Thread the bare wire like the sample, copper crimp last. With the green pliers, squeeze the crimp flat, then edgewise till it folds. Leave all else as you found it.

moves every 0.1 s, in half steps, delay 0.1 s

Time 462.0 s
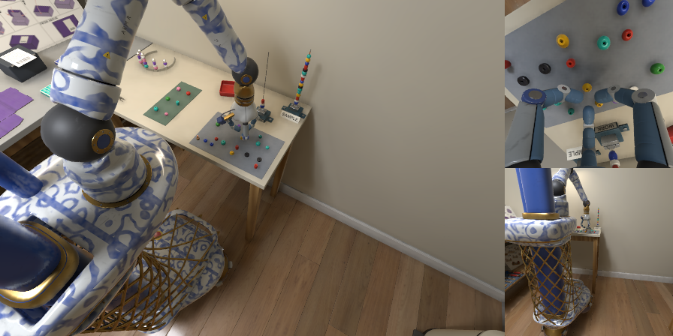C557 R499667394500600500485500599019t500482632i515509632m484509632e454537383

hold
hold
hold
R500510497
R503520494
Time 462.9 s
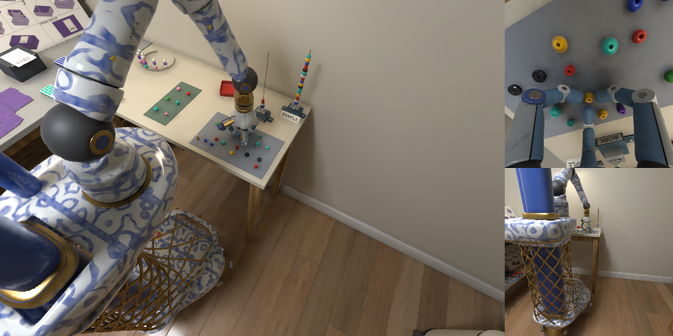C557 R499673394500600500485500599019t500482632i515509632m484509632e458540384

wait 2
Rt500500501
R500500500
hold
R500502500
R500504500
Rt500499500
Ri500500501
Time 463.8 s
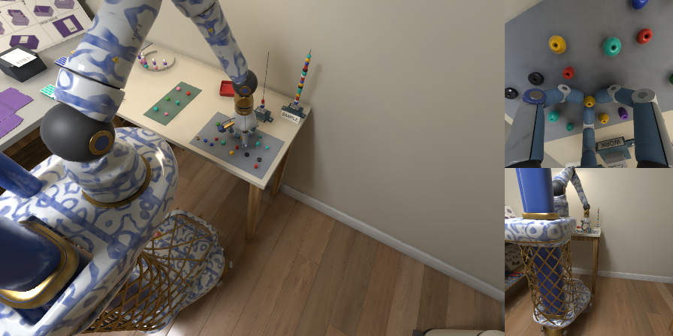C557 R499674393500600500485500599019t500482632i515509632m485508632e459542385

hold
Rt500499501m500501501
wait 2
R500504500t500504501i496498501m504498501
R500506500
Rt500504500m504498500
Rt500499500i499500500m501500500
Rt500501499i497499498m503499498
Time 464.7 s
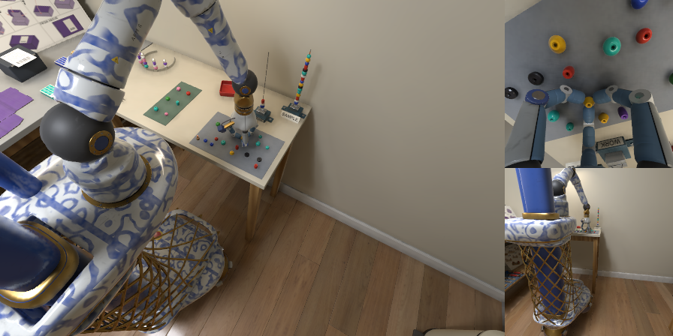C557 R499674394500600500485500599014t500485633i513507633m487507633e459541384

hold
Ri498499499m502499499
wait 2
Rt500503499i496497498m504498498
R500500500t500505498i493496496m507496496
R499484499t500505497
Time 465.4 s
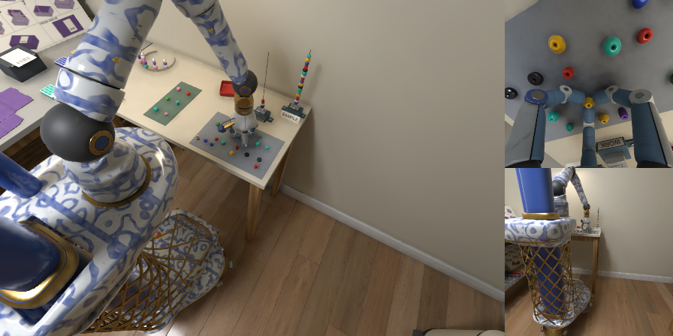C557 R499674394500600500485500599014t500485632i513507632m487507632e459542385

R500462500e476476496
R507436507i493496496e463466491
R514418517e459462487
R521408524e462464487
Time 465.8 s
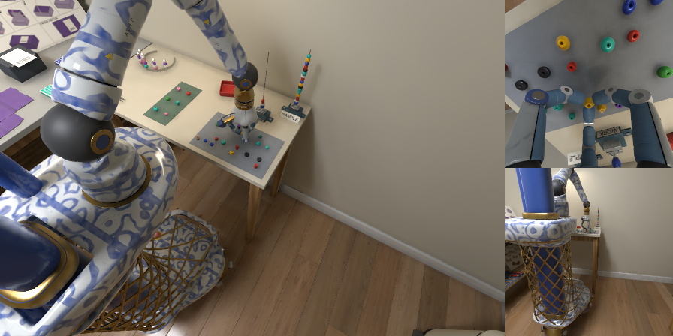C557 R500664395500600500485500599012t500486632i512507632m488507632e452535382

R528406531500498500500e469470488
R532406536e476478487
R532408536500498500500e482482487
R532406536
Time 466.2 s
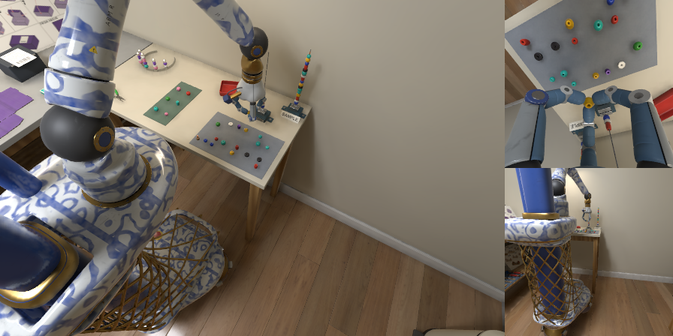C557 R505646401500600500484500599012t500486632i512507632m488507632e448530380

R531408534500498500500
R531408534
R531406537499498501500
R529408541499496501500
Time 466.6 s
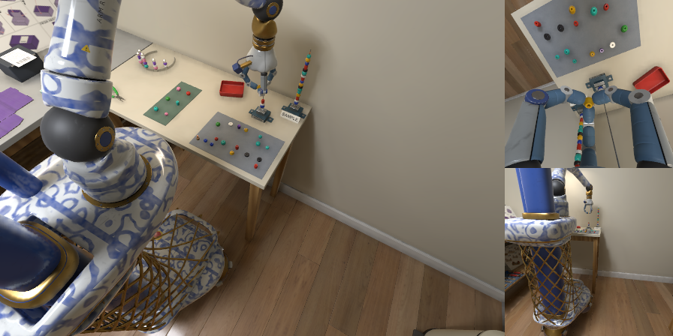C557 R513623409500600500482500598012t500486632i512507632m488507632e447527377

R528410543e511510506
R521418544
R514430548500498500500
R504456544
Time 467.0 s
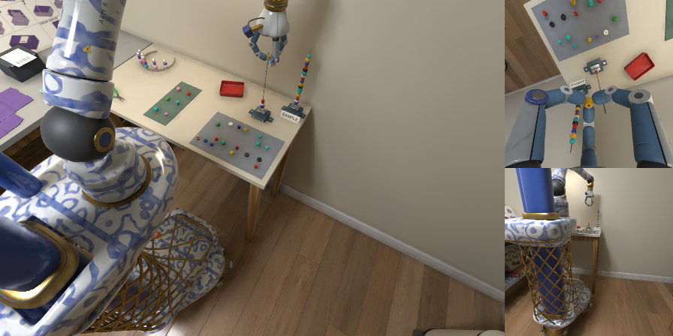C557 R517606417500600500481500598012t500486632i512507632m488507632e448528378

R495480535
R493492521
hold
hold
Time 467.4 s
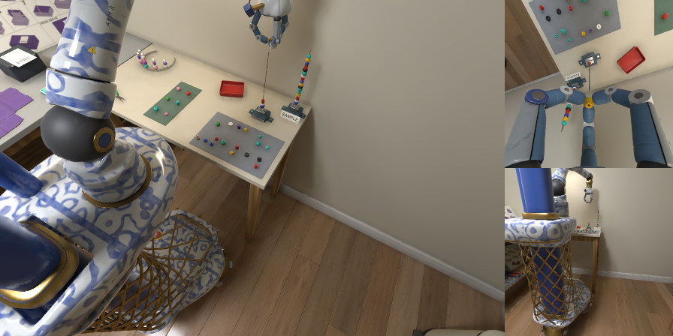C557 R517600425500600500480500598012t500486632i512507632m488507632e450531380

hold
hold
R501512499
R501524499
R501528501
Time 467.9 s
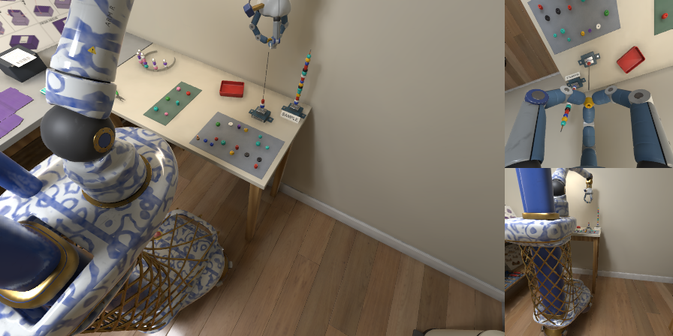C557 R517602425500600500480500598012t500486632i512507632m488507632e450531380

R500528500
R500528500
R500524500
R500514500
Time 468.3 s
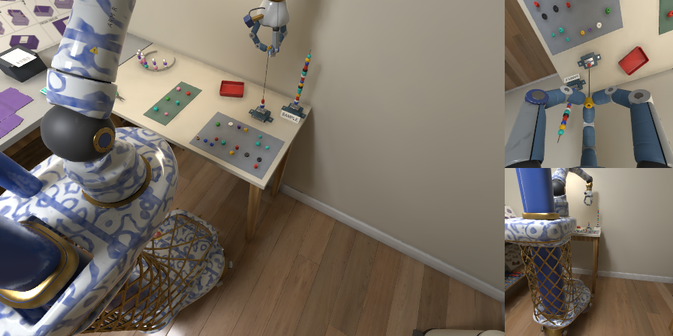C557 R517608425500600500480500598012t500486632i512507632m488507632e451533381

hold
hold
hold
R500498500t500503498i495496496m505497497
R500496500t500501499i498499499m502499499
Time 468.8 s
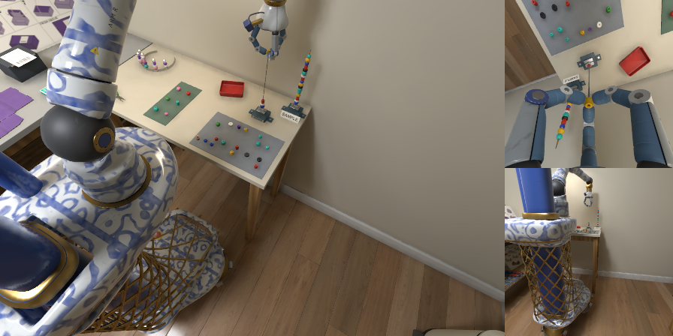C557 R517609425500600500480500598012t500486632i512507632m488507632e450533381

Rt500499500i501500500m499500500
Rt500499500i501501500m499501500
Rt500498500i501501500m498501500
Ri501501500
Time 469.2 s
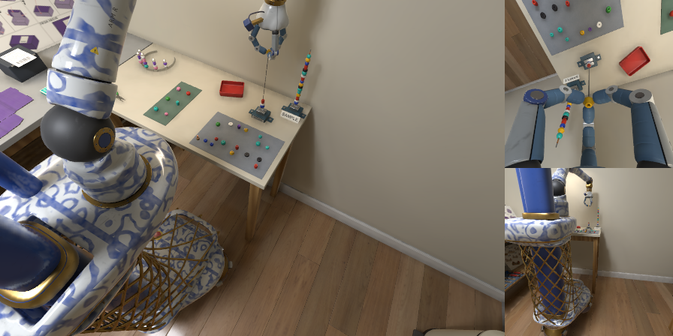C557 R517609425500600500480500598015t500484632i513507632m487507632e450532381

R500496500
R500480500i501501500m499501500
R500464494t500499500i501501500m499501500
R499462476500498500500i501501500
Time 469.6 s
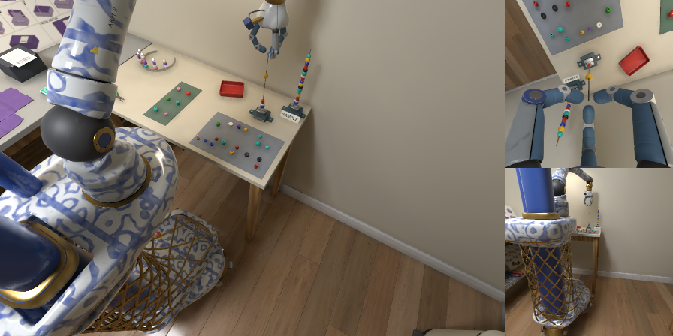C557 R517606425500600500480500598018t500483632i515508632m485508632e450531380

R498474458500496500500t500499501
R498508449500496500500e485476481
R498546449500496500500m499501501e487486490
R499576456500492500500i501500500e497496497
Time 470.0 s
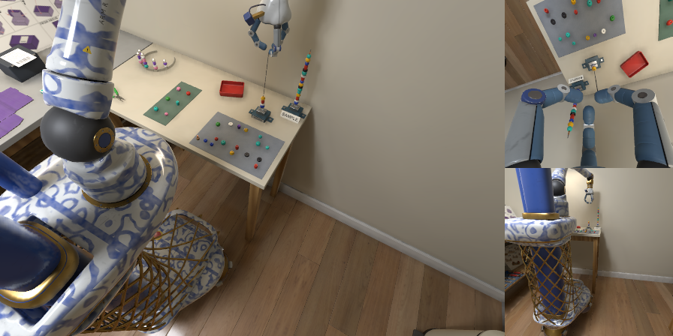C557 R517603417500600500478500598020t500482632i515509632m485509632e448527376

R500592460500488500500e506506503
R499600465500488500500
R499604467499488499500
R499604470499488499500
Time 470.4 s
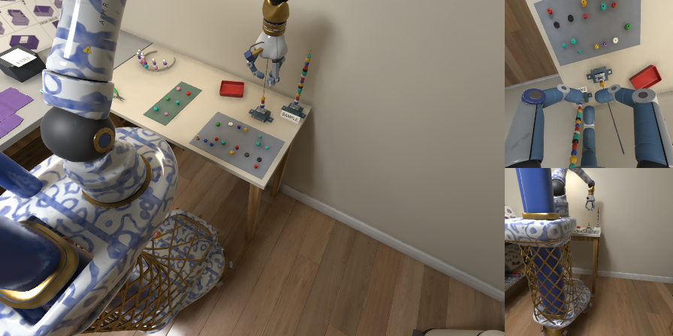C557 R517625407500600500469499595021t500482633i516509632m484509633e451529377

R499602473500490500500
R499602473500492500500e530534519
R499602473500490500500e531538520
R499596473500490500500
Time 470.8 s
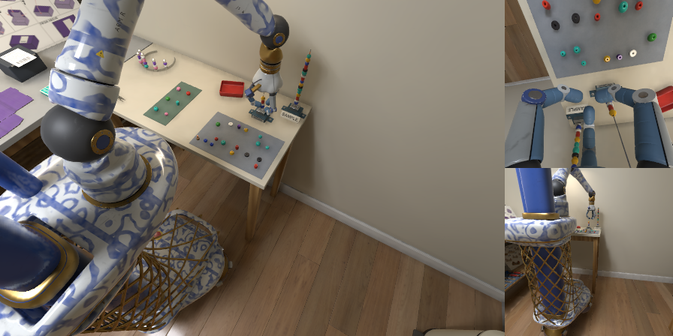C557 R517645402500600500463500593021t500482633i516509632m484510633e456534380

R499588476501492499500
R499566482501494499500
R499544487
R500522494
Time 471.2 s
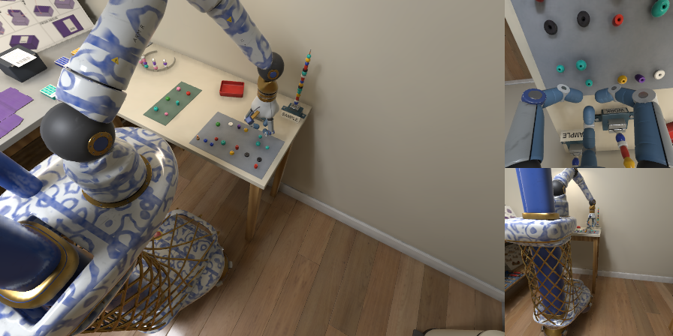C557 R517664397500600500457500590021t500482633i516509632m484510633e463542382

hold
hold
hold
hold
R497510500t500501499i499500500m501499499
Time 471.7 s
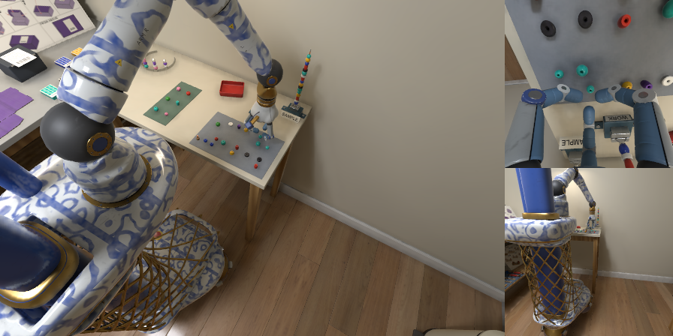C557 R517667396500600500457500590021t500482633i516509632m484510633e465543382

R496520499t500504498i495497498m505497497
R496524499t500501499i499500499m502499499
R497524500500498500500t500504498i495497497m505497497
R500522500t500499501i501501501m499501501
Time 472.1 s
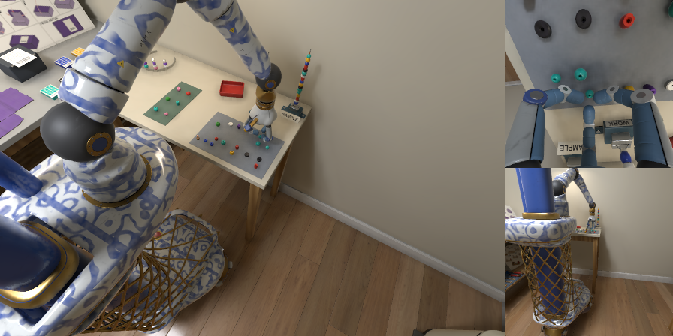C557 R516671396500600500457500590015t500484631i513508631m487508631e466545383

R500516500t500502499i497498499m503498499
R500508500t500499502i502501502m498501502
Rt500499501
hold
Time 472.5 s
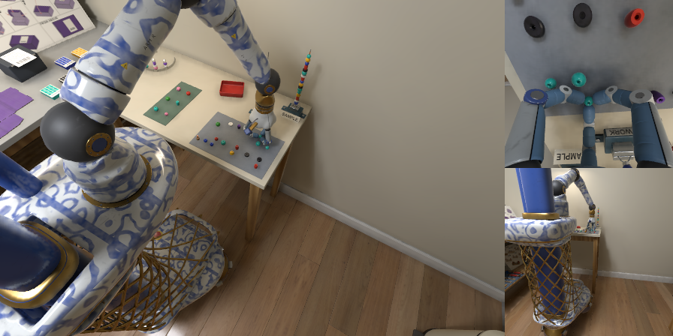C557 R516674396500600500456500590013t500485632i513507631m488507631e468547383

hold
R500502500t500505501i496498501m504498501
hold
hold
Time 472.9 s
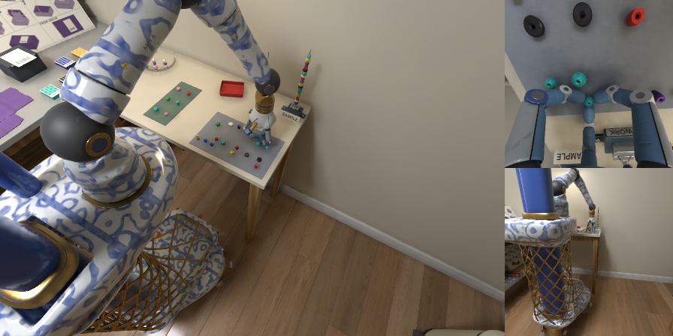C557 R516674396500600500456500590011t500487633i512507633m488507633e468547383

Rt500500499i499499499m501499499
R499506499t500501498i497498497m503498497
hold
hold
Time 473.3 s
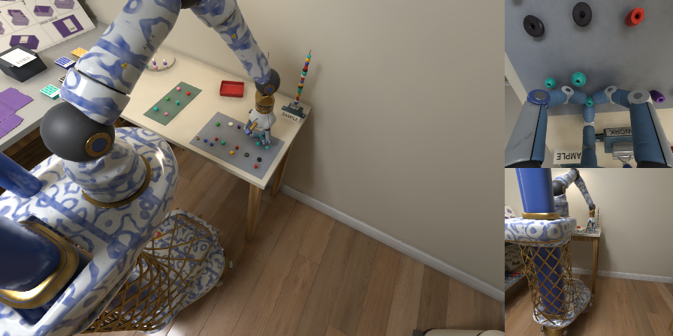C557 R516674396500600500456500590010t500487632i511507632m489507632e468547383

Ri498499499m502499499
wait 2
R500502500t500503499i496497498m504497498
R500498500t500505497i493496495m507496495
R500482500t500506497i492495495m508495495
R500462500e480480500
R500446500
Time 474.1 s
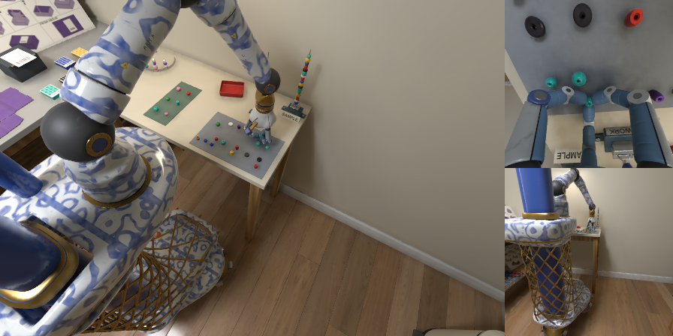C557 R516672396500600500456500590008t500488632i511506631m489506632e466545383

R499436504500496500500
R500432506500486500500
R501428507500476500500t500505496
R501418510499470501500
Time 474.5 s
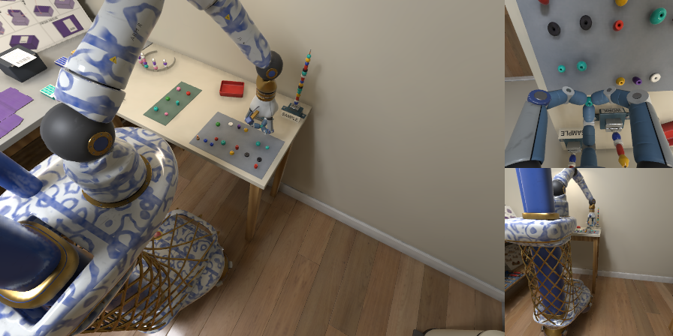C557 R516660397500600501452500588008t500488632i511506632m490506632e461538381

R501406513499466501500
R500400514499466499500e468458473
R500402514500466500500e469462474
R501404516499466501500
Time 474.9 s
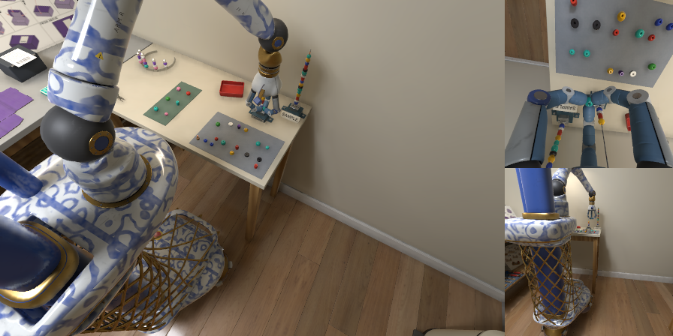C557 R516640399501600500432500573008t500488631i511506632m490506632e455529374

R501408516499466501500
R501418518500466500500
R501430518500466500500
R503444520499468501500
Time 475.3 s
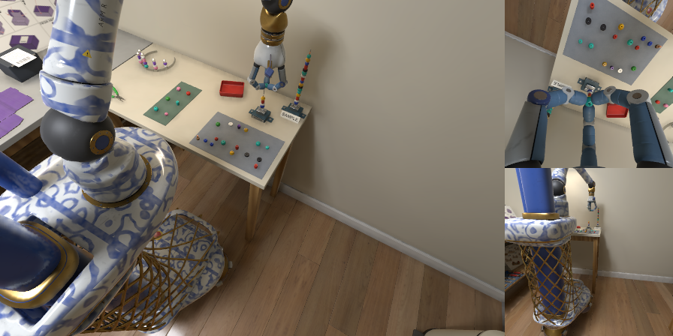C557 R516620403501600500415500553008t500488631i511506632m490506632e451522368

R503452523499470501500
R501450535500472500500
R501446550500476500500
R502454562500476500500
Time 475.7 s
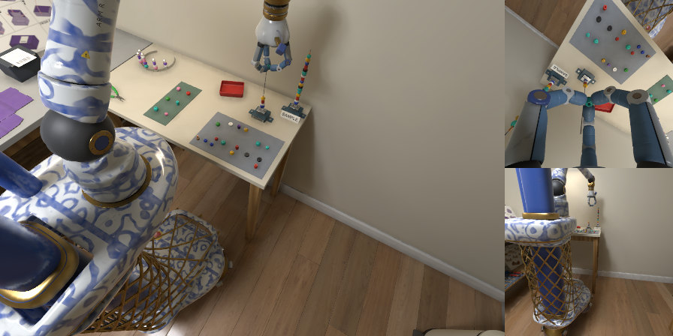C557 R516606410500600500405500530008t500488631i511506632m490506632e451522367

R505468568500474500500
R505484559501480501500
R502496542501486501500
R501500521
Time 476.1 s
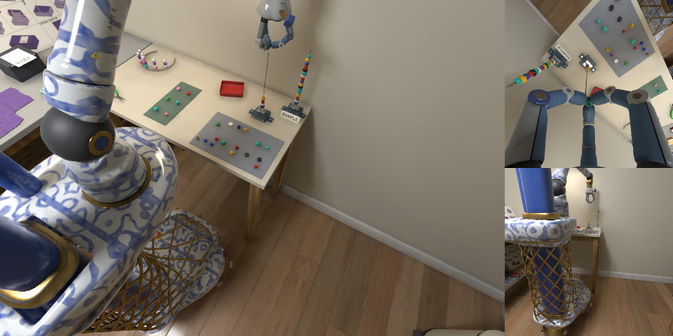C557 R517600423500600500401500514008t500488631i511506632m490506632e455527373

hold
hold
hold
hold
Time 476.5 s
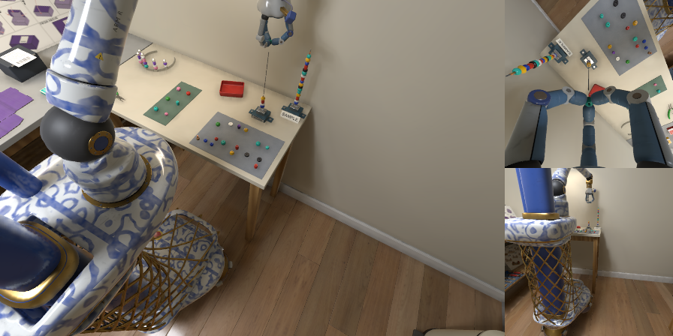C557 R517600425500600500401500512008t500488631i511506632m490506632e455527373

R500510500e496504507
R500522500
R500528503
R501528501
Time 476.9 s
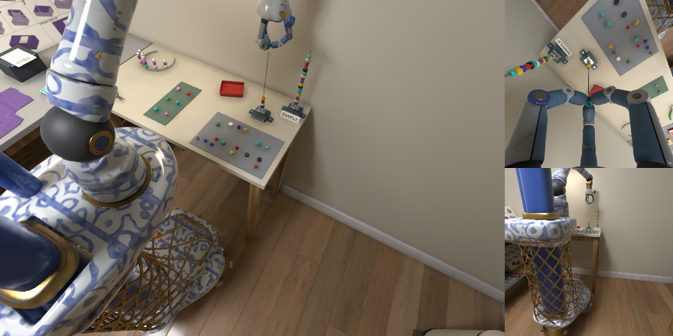C557 R517604425500600500401500512008t500488631i511506632m490506632e455529374

R500528500
R499524499
R499514499
hold
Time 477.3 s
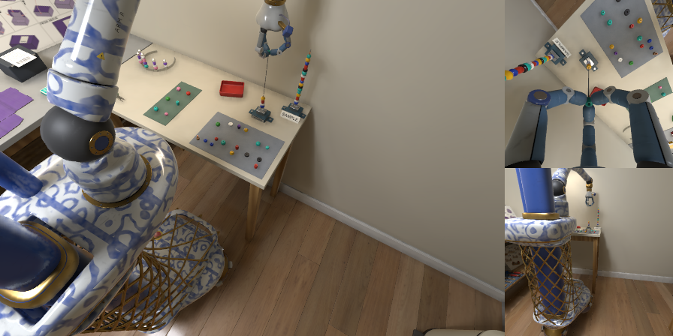C557 R517609425500600500401500512008t500488631i511506632m490506632e455529375

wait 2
R501498499t500503499i496498498m504498498
R501496499t500501500i499500500m501500500
R500498500t500499500i501500500m499500500
Rt500498499i501501499m499501499
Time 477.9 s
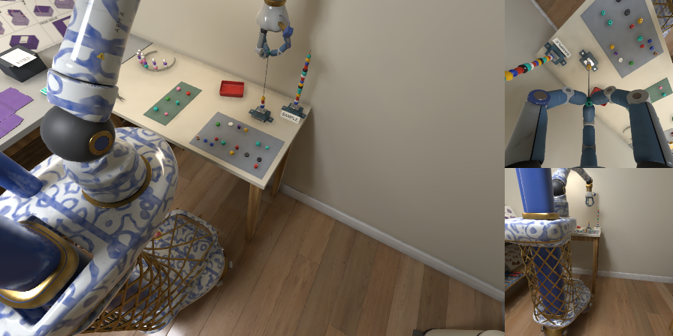C557 R517609425500600500401500512010t500487632i511506632m489507633e455529375

Rt500497499i502501499m498501499
Rt500497499i502501499m498501499
Rt500497500i503502500m497502500
R500492500
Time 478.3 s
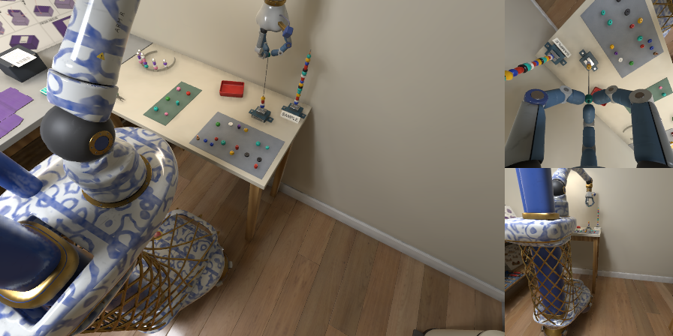C557 R517609425500600500401500512015t500484631i513507631m487508632e455529375

R500474500t500498501i502501501m498501501
R496460493500502500500i501501501
R485462476500508500500
R476482462500512500500
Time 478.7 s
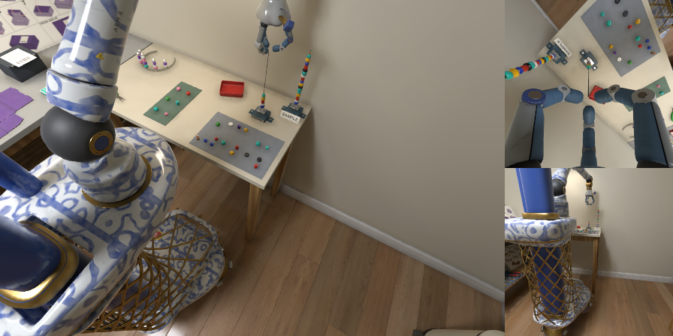C557 R516603424500600500401500514020t500482632i515509632m485509632e453526372

R476516453500514500500
R482542453500516500500
R490554459500522500500
R495560463499528501500e494502506
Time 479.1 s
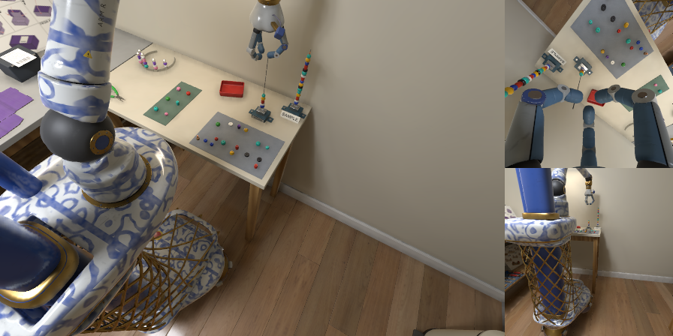C557 R512606415500600501403500523020t500482632i516509632m485509632e450521368

R499568465499532501500
R502580465500536500500
R503590458500536500500
R503594458499534499500
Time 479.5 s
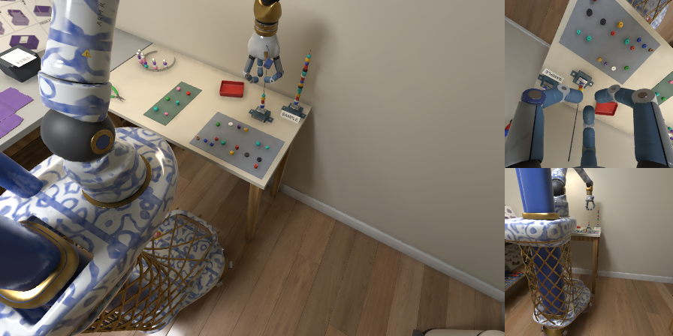C557 R512622407500600500411500546020t500482632i516509632m485509632e450522369

R502596459499534499500
R505596459500534500500e525532526
R505596459501532499500
R505594459501532499500
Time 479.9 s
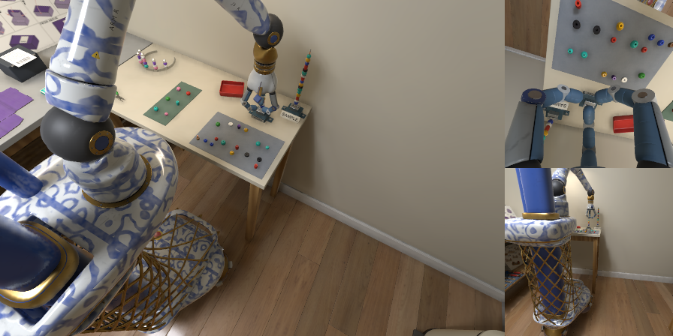C557 R513646397500600500428500570020t500482632i516509632m485509632e457530375

R503588460500530500500
R502576465500526500500
R502556476501518499500
R502534484500512500500
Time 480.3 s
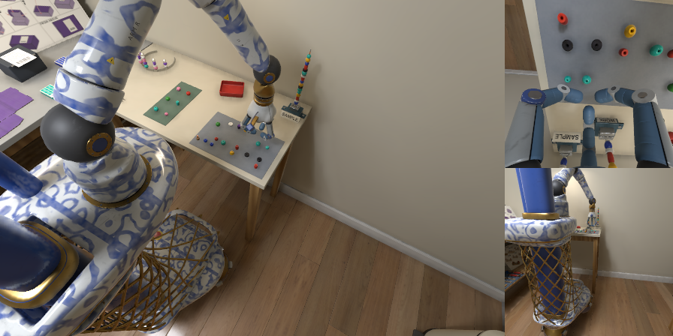C557 R514664389500600500445500583020t500482632i516509632m485509632e465538377

R499514493
hold
R500498500
hold
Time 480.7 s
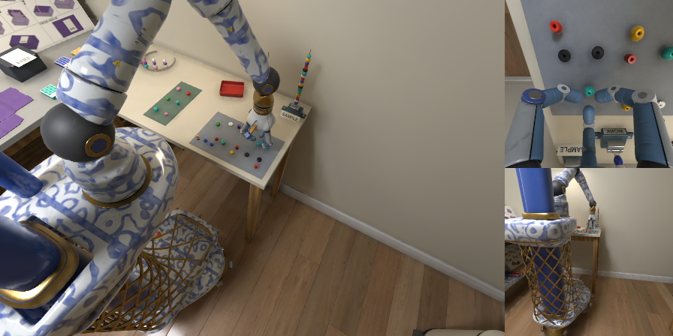C557 R513667387499600500448500585020t500482632i516509632m485509632e466539377

hold
R500510500
R500520500
R501526501e507518510
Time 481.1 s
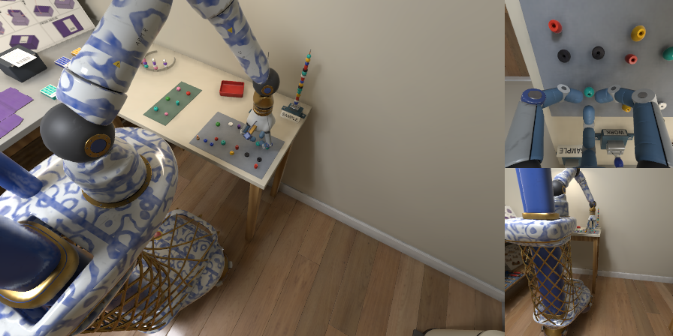C557 R514669387499600500448500585020t500482632i516509632m485509632e467540378

R500526500
R500522500
R500514500
R500508500
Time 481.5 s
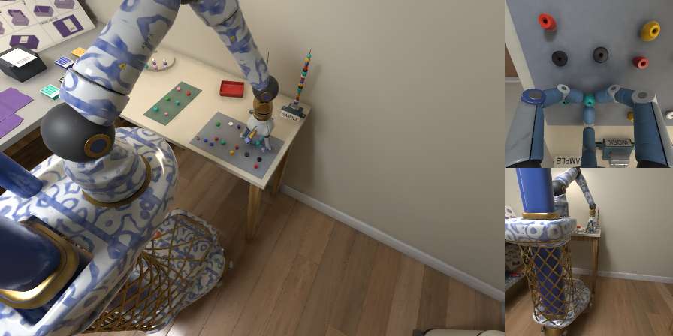C557 R514674387499600500448500585020t500482632i516509632m485509632e469544379

hold
Rm499501500
hold
Rt500503500i498499500m502499500
Rt500505500i496498500m504498500
R500502500
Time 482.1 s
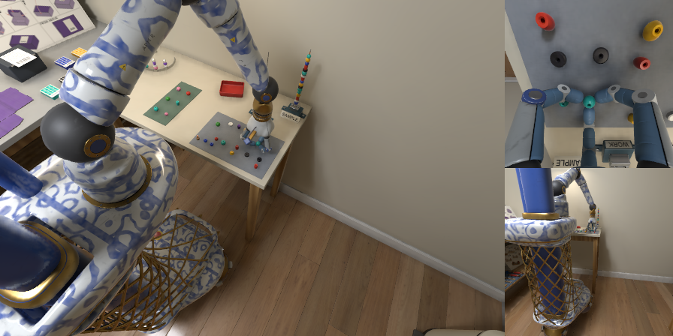C557 R514674387499600500448500585017t500484632i514509632m486508632e469544379

Rt500504500i496498500m504498500
Rt500500499i498499498m502499498
Rt500500499
hold
Ri498499499m502499499
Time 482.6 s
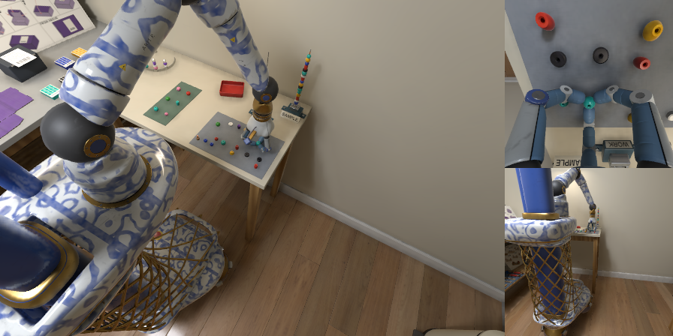C557 R514674387500600500448500585015t500485632i514508632m487508632e469544379

hold
hold
Rt500502499i496497498m504497498
R500498500t500504497i493496496m506496496
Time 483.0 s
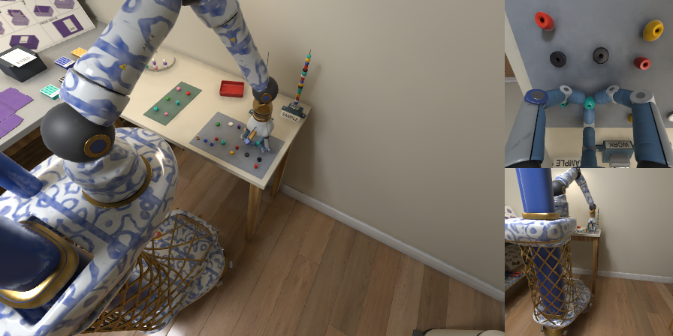C557 R514674387500600500448500585015t500485632i514508632m487508632e469544379

R500480500m507496496
R501458501t500505497
R504436510
R507418521
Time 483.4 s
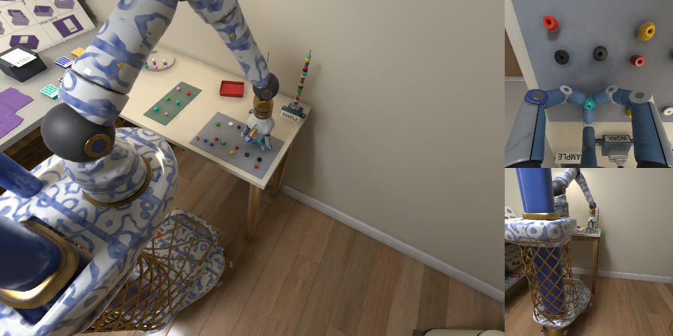C557 R514670388500600500448500585013t500485631i513507631m487507631e467541378

R508410534t500504498e453462498
R511408543e456470501
R512408547500500500500e463476500
R515408547
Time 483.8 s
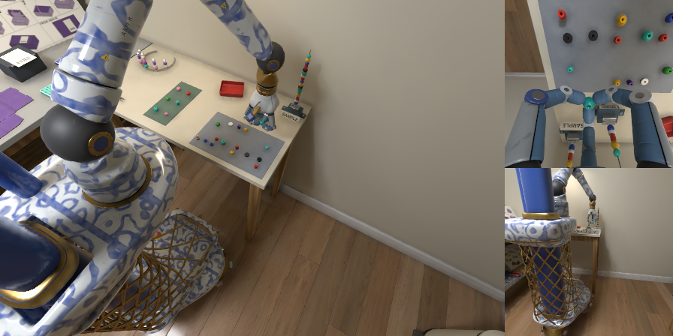C557 R516648396500600500448500585013t500486631i513507631m487507631e456532377

R514408548
R514408548
R514408548
R514408548
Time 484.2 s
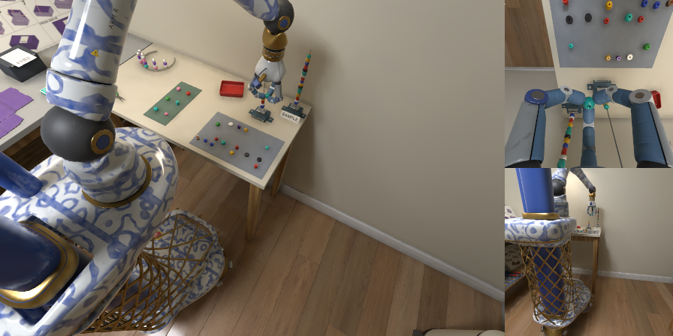C557 R518631405500600500448500585013t500486631i513507631m487507631e453529376

R509410550
R507412552e497506508
R500420554
R491432551
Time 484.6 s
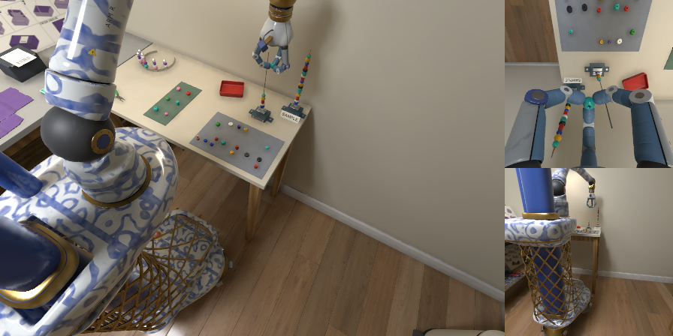C557 R521610415500600500448500585013t500486631i513507631m487507631e452528376

R484456541
R481480530
R489494517
hold
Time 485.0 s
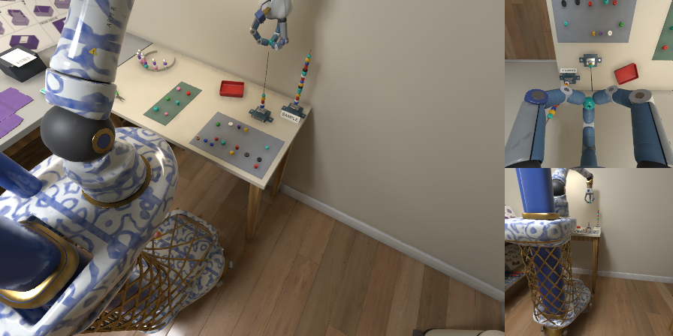C557 R517600425500600500448500585013t500486631i513507631m487507631e451530378

R500500500
hold
hold
R500512500
R500524500
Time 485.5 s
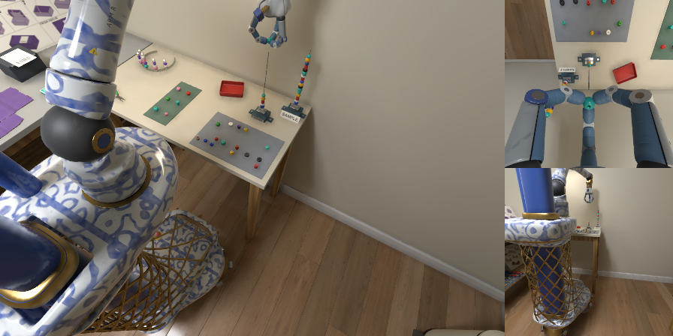C557 R517600425500600500448500585013t500486631i513507631m487507631e451530378

R500528500
R500528500
R500526500
R500522500
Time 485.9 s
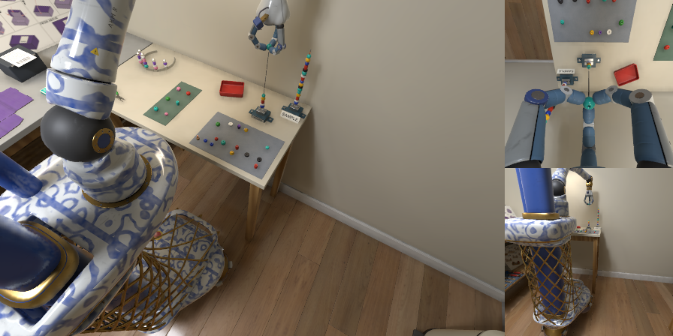C557 R517606425500600500448500585013t500486631i513507631m487507631e452531379

R500512500
R500504500
hold
hold
